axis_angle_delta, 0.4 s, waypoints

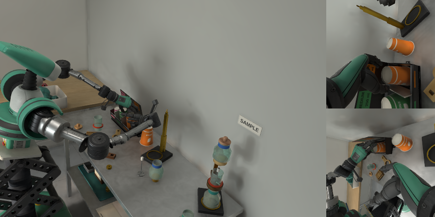R 522 -208 987, -60 79 -8, 60 39 -69, 96, tips 15 -10 124, 24 104 125, 7 104 125, -10 41 66, -22 39 59. L 653 -20 901, 52 20 -83, -61 77 -19, 66, tips 15 -5 125, 24 -86 126, 6 -86 126, -10 -40 63, -21 -39 57. Base. Camera -205 -1459 1795, 55 70 -45, 81 -57 10

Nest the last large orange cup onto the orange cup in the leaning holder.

right position: 0.0 0.0 0.0; gripper: 9.6; index: 0.0 0.0 0.0; middle: 0.0 0.1 0.0; ring: 0.0 0.0 0.0; little: 0.0 0.0 -0.1
left position: -0.3 0.0 1.5; rotation: 0.18 0.72 0.67 0.1; gripper: 7.0; thumb: 0.0 0.1 0.0; index: 0.0 -0.3 0.0; middle: 0.0 -0.3 0.0; ring: 0.0 0.0 0.2; little: 0.0 0.0 0.2
base: 0.0 0.0 0.0
